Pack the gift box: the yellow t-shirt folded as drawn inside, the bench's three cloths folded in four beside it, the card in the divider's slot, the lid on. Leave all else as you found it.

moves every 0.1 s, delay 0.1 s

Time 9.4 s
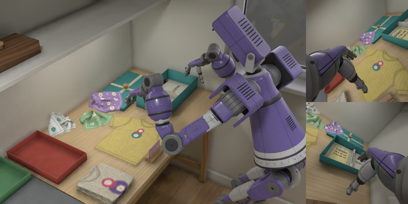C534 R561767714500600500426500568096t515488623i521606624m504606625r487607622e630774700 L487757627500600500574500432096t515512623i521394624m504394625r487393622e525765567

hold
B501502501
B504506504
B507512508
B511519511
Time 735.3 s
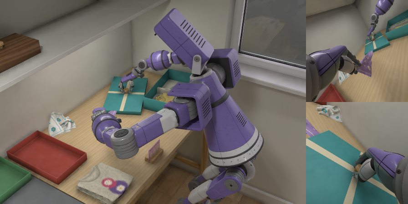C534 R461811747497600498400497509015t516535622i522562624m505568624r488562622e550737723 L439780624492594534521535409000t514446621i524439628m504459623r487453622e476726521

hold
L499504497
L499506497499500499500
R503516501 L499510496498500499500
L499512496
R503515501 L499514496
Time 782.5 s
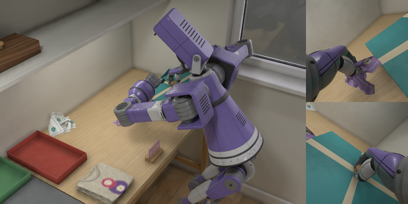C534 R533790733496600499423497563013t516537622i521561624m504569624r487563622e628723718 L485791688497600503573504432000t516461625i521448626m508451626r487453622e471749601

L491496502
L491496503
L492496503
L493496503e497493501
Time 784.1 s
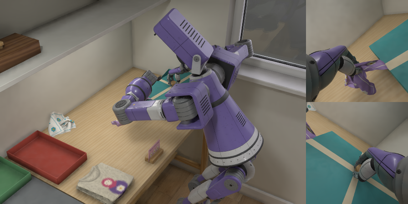C534 R533790733495600499423497563013t516537622i521561624m504569624r487563622e628723718 L480789690498600503573504432000t516461625i522449626m508450626r487453622e470747602

hold
L498500499
L496500497
L494500495
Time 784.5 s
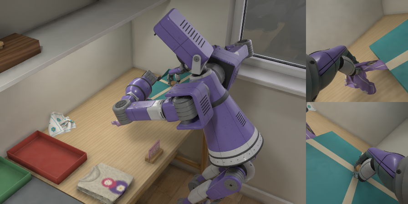C534 R533790733495600499423497563013t516537622i521561624m504569624r487563622e628723718 L480788690498600503573504432000t516461625i522449626m508450626r487453622e470747601

L492500494
L492501494
L493503495
L494506496
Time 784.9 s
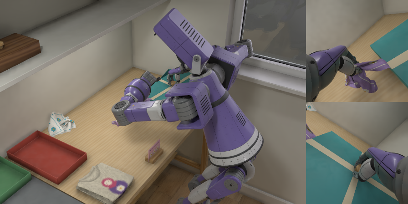C534 R533790732495600499422497563013t517537622i521561624m504569624r487563622e628723718 L479789688498600503573504431000t516461625i522448626m508450626r487453622e469747599

L495509497
L495512498
L495515498
Rt498522491i499488496r499500500 L495516497
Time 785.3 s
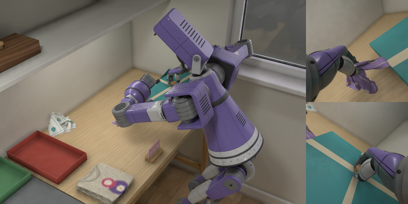C534 R533790732495600499422497563013t517537622i521561624m504569624r487563622e628723718 L478792688498600503573504431000t516461625i522448626m508450626r487453622e470748599

L496516497
L496515497
L496515497
L497515498
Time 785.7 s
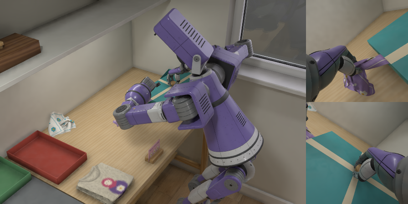C534 R533790732495600499422497563013t517537622i521561624m504569624r486563622e628723718 L478797688498600504573504431000t517461625i522448626m508450626r487453622e471751598

L499516498
L500515499e502503501
L500514500
L501514500
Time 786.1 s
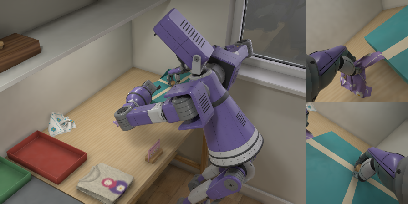C534 R533790732495600499422497563013t517537622i521561624m504569624r486563622e627723718 L480802689498600504573504431000t517461625i522448626m508450626r487453622e472753598

L502514500
Rt497521491r501500500 L502514501
L502514501
L503513501
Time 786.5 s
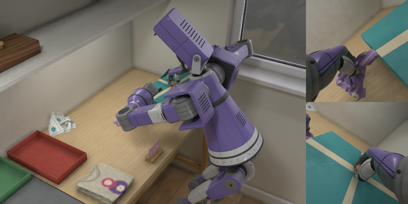C534 R533790732495600499423497563013t517537622i521561624m504569624r487563622e628723718 L482806690498600504573504432000t517461625i522448626m508451626r487453622e474755600

L503513501
L504514502
L504514502
L505511503
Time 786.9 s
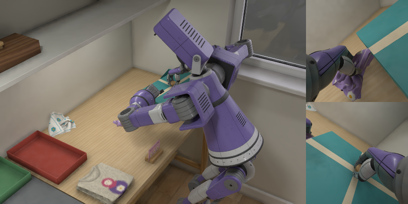C534 R533790732495600499423497563013t517537622i521561624m504569624r487563622e628723718 L484810691498600503573504432000t517461625i522448626m508451626r487453622e476757601

L504508502
L504505503
hold
hold
